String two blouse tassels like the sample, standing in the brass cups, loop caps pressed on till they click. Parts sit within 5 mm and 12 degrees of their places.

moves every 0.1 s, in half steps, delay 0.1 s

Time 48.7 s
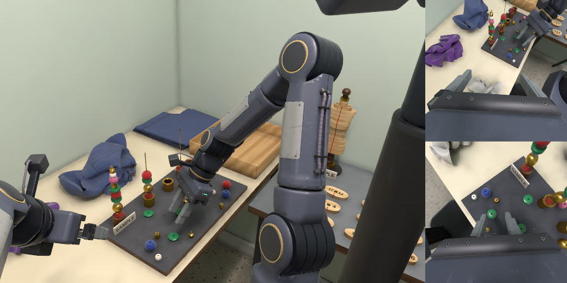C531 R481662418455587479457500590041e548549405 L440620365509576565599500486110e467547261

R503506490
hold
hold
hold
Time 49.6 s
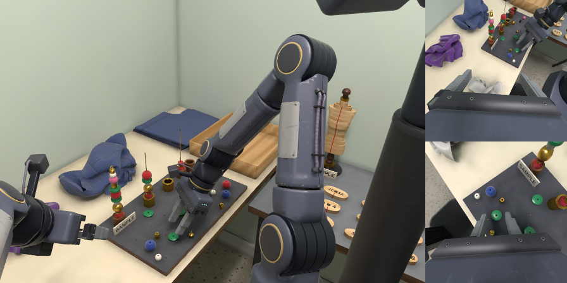C531 R480668415455587478456500590041e546552409 L440620365509576565599500486110e467547261

R490530493e489526534
R497516497e494514519
R499504497e496504505
R501500498
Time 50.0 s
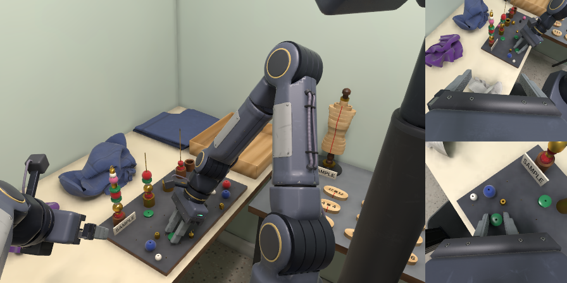C531 R478675414455587478456500590026e543557416 L440620365509576565599500486110e467547261

hold
hold
R501500498500500500495
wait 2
R501486498
R499470502
R496444513
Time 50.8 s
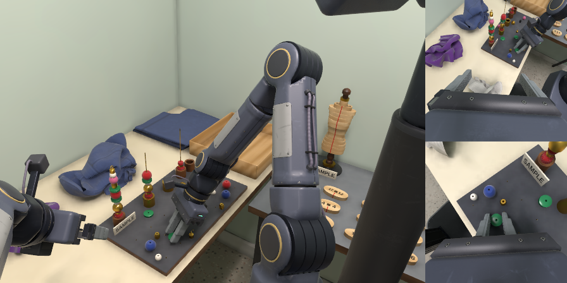C531 R478673414455587478456500590026e544555414 L440620365509576565599500486110e467547261

R491426529499500502500
R488416546
R484416558499498502500
R482416566499498502500
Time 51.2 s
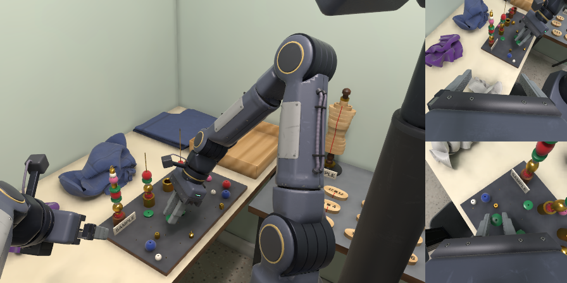C531 R476660420455586478456500590026e547550406 L440620365509576565599500486110e467547261

R481418567
R479420569
R475422568
R469428566501500498500
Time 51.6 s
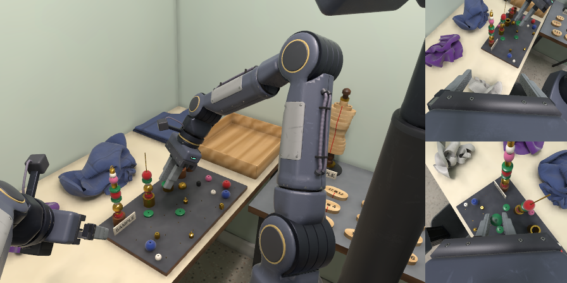C531 R472642434454586477455500589026e548549404 L440620365509576565599500486110e467547261

R465440558
R465452546
R470464535
R479476521
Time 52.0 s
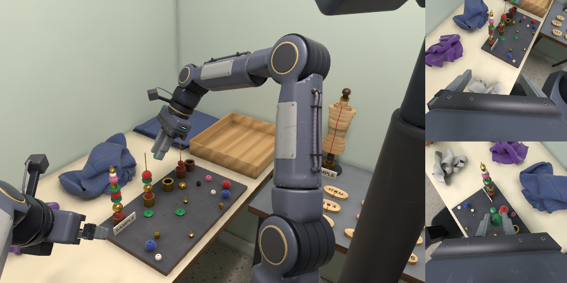C531 R465630447455586477455500589026e543551408 L440620365509576565599500486110e467547261

R488486511
R494492505
hold
hold
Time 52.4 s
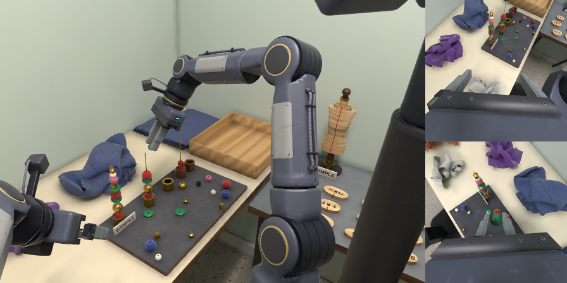C531 R461626450455586477455500589026e541553410 L440620365509576565599500486110e467547261

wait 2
R490498493
R477500487
R473500485
R481502488
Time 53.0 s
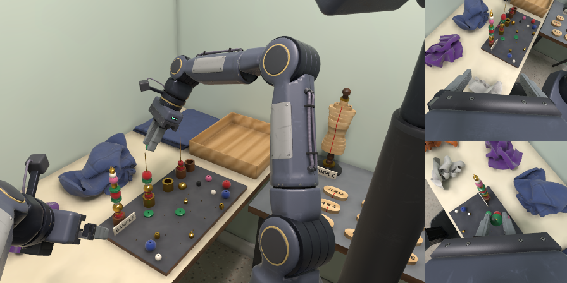C531 R458626449455586477455500589026e539553411 L440620365509576565599500486110e467547261

R490502493
R495506494
R499512496
R501522496
